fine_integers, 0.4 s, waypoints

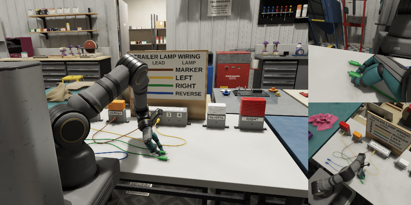R 348 -204 12, -11 -63 -76, -98 18 0, 6, tips 14 25 105, 13 52 105, 5 37 62. Base. Camera -447 -358 463, 94 20 -29, 21 -98 -3
34805,-20418,1154,16303,-19485,5965,629,1379,2520,10491,1314,5155,10537,511,3663,6205,0,0,0

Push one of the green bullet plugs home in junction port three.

34859,-20330,1393,16333,-19440,5955,50,1340,3413,10283,1450,4411,10333,509,3668,6065,11,-1,0
